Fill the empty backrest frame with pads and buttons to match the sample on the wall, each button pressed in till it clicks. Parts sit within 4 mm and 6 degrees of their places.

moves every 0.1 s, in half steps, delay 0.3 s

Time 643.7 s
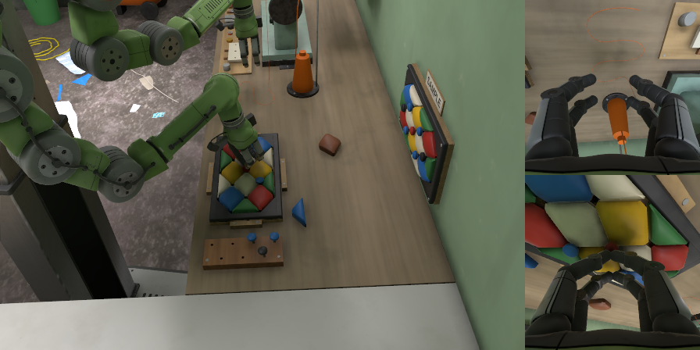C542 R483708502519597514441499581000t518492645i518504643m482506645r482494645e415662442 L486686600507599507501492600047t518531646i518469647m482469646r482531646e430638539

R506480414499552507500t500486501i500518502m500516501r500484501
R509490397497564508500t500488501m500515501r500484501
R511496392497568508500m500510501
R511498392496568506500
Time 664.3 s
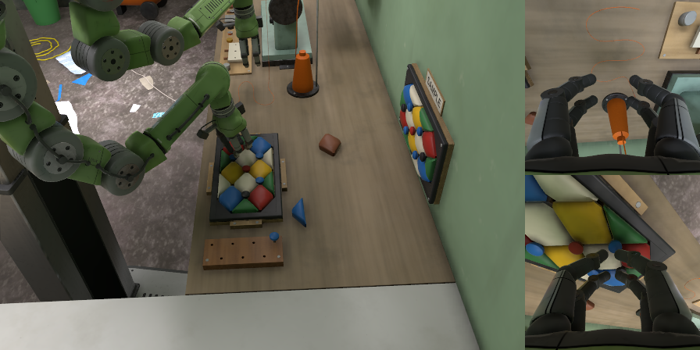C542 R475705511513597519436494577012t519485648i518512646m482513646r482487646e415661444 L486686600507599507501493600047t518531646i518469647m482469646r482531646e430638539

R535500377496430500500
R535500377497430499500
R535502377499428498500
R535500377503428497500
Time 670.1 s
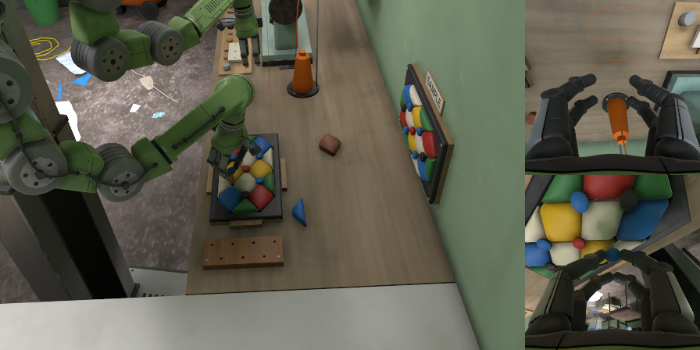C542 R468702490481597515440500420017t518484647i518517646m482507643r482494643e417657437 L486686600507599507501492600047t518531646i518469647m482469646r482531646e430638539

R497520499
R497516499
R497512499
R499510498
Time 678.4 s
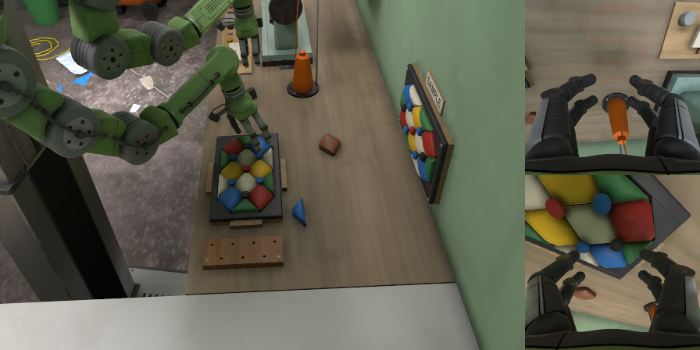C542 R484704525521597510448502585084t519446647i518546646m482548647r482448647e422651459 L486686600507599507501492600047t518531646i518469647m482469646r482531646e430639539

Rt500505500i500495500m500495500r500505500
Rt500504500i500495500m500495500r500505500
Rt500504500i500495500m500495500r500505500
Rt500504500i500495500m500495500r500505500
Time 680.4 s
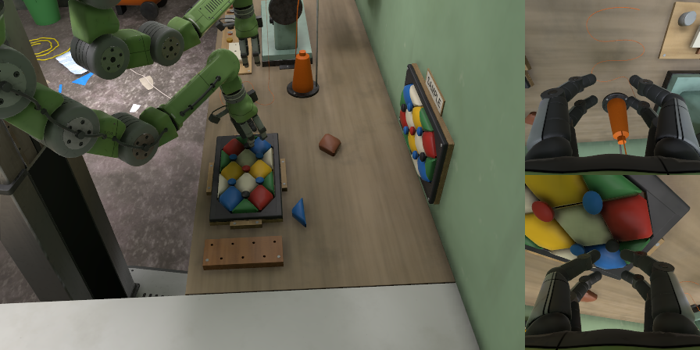C542 R484706526521597512451500587026t518477647i518518646m482520647r482475647e422652458 L486686600507599507501492600047t518531646i518469647m482469646r482531646e430639539

R499500498t500506500i500495500m500495500r500506500
R497500499t500506500m500495500r500506500
R497500499r500506500
Rt500503499i500497499m500496499r500505499
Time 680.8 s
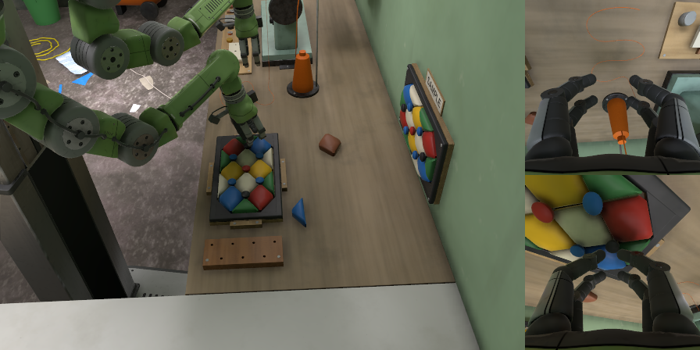C542 R484706525521597512451500587014t518484647i518514646m482515647r482482647e422652458 L486686600507599507501492600047t518531646i518469647m482469646r482531646e430639539

Rt500501500i500499500m500499500r500503500
R499500498
hold
R497500499
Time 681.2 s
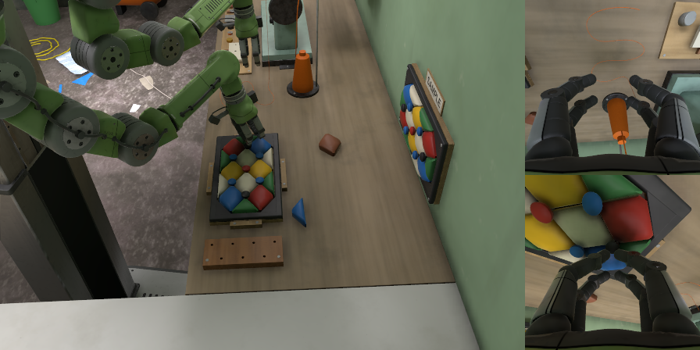C542 R484707525521597512451500587004t519490647i518510646m482510647r482489647e422652458 L486686600507599507501492600047t518531646i518469647m482469646r482531646e430639539

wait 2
R499500498
R499502498
R497504497
R496502500
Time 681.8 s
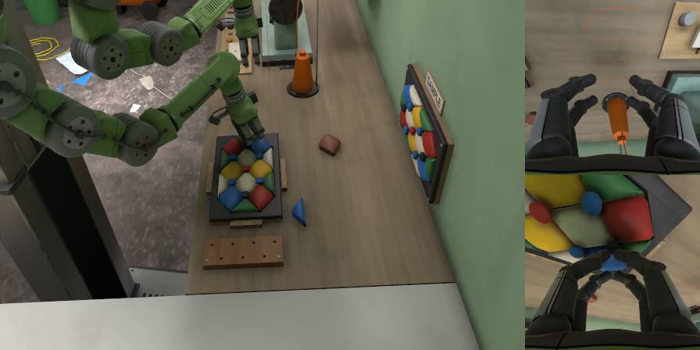C542 R484707526521597512451500587003t519490647i518510646m482510647r482490647e422652458 L486686600507599507501492600047t518531646i518469647m482469646r482531646e430639539

R495500502
R495500502
hold
R496500500
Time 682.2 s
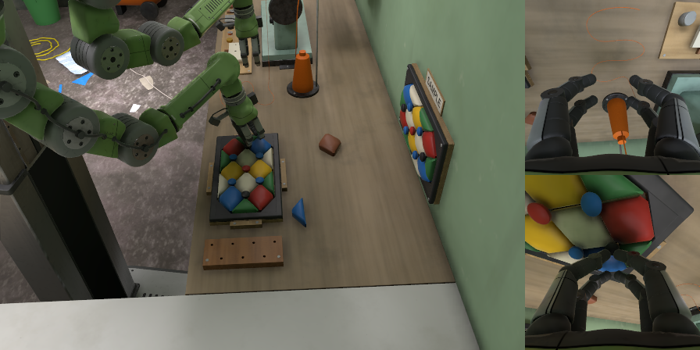C542 R484708526521597512451500587003t519490647i518510646m482510647r482490647e422652458 L486686600507599507501492600047t518531646i518469647m482469646r482531646e430639539

R497500499
R497504499
R499510498
R497510497
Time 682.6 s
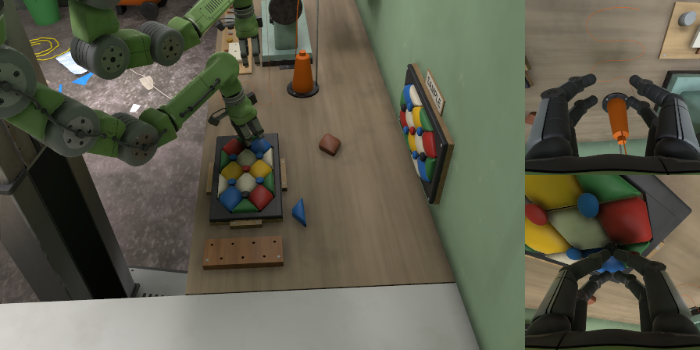C542 R484708526521597512451500587003t518490647i518510646m482510647r482490647e422652458 L486686600507599507501492600047t518531646i518469647m482469646r482531646e430639539

hold
R497510497
hold
Rt500501500
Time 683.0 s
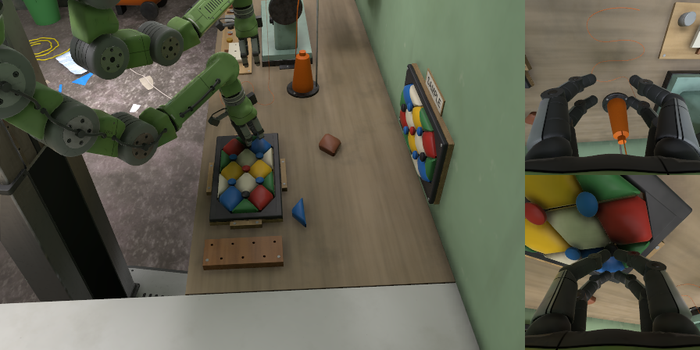C542 R484708526521597512451500587004t518490647i518510646m482510647r482490647e422652459 L486686599507599507501492600047t518531646i518469647m482469646r482531646e430639539

Ri500500501
Rt500501499
R494510496
hold
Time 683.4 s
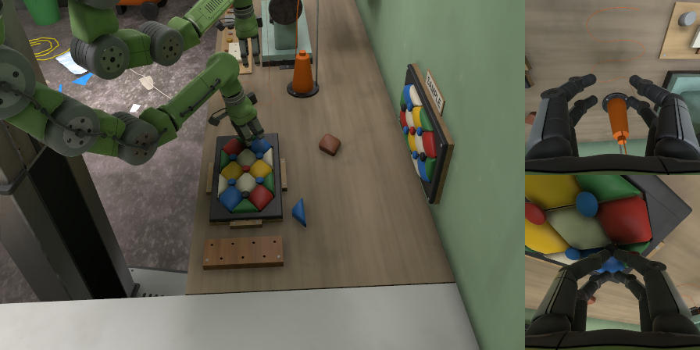C542 R484709526521597512451500587004t518490647i518510646m482510647r482490647e422652459 L486686600507599507501492600047t518531646i518469647m482469646r482531646e430639539

R495512498
hold
hold
Rt500501501i500499500
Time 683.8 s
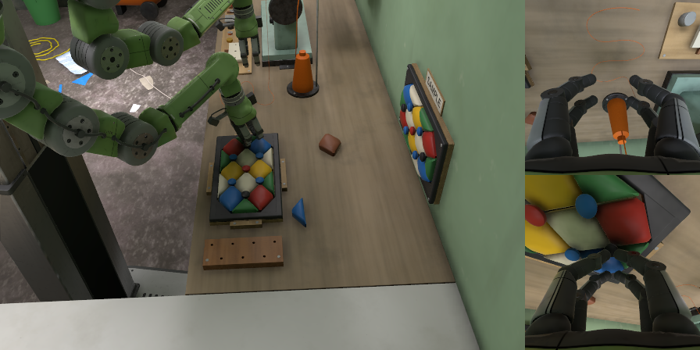C542 R483709526521597512451500587004t518490646i518510647m482510647r482490647e422652459 L486686600507599507501492600047t518531646i518469647m482469646r482531646e430639539

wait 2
R497502497t500500501
R497488497
R497474499
R499460498
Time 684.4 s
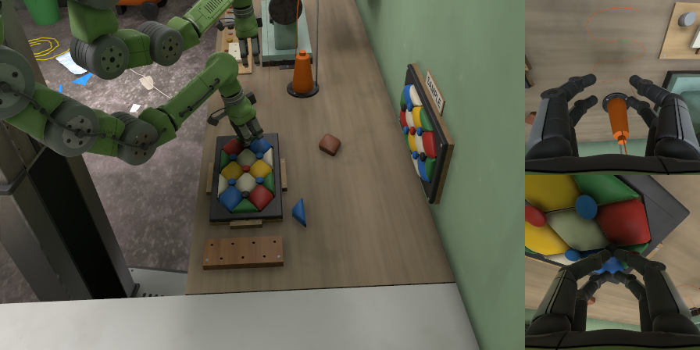C542 R483708526521597512450500587004t518491646i518510647m482510647r482490647e422652459 L486686599507599507501492600047t518531646i518469647m482469646r482531646e430639539

R497466493497494499500t500494500i500506500m500506500r500494500
R496478486493486499500t500488500i500512500m500512500r500489500
R497482479486474498500t500484500i500517500m500516500r500484500
R499478472479460498500t500483500i500519500m500518500r500482500
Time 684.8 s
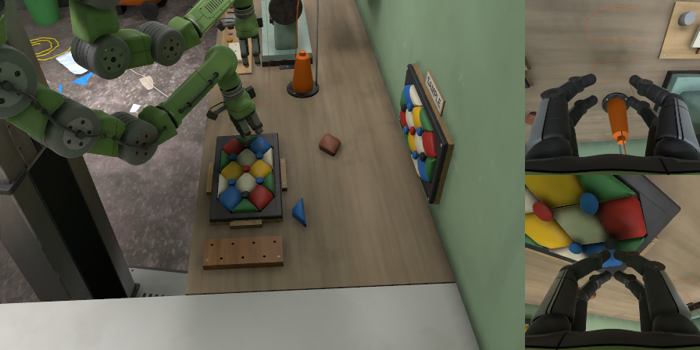C542 R483703526521597512450500587003t518490647i518509647m482510647r482490647e422652459 L486686600507599507501493600047t518531646i518469647m482469646r482531646e430639539

R499472463473448499500t500482500i500519500m500519500r500481500
R498466457470440500500t500482500i500519500m500519500r500481500
R498464451468436501500t500482500i500519500m500519500r500481500
R498462451467434504500t500482499i500519499m500519499r500481499
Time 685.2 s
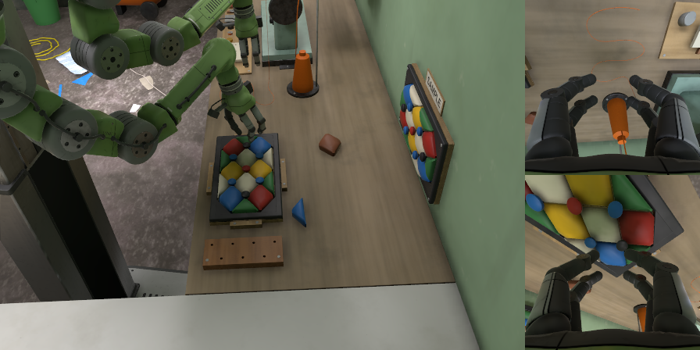C542 R483698521520598505431511571040t518472647i518528647m482527647r482473647e422651459 L486686600507599507501493600047t518531646i518469647m482469646r482531646e430639539

R496462451466432508500t500482499i500519499m500519499r500481499
R497464453465432511500t500482499i500519499m500519499r500481499
R499464452466434513500t500485500i500517500m500518500r500482500
R498464451467436515500t500490500
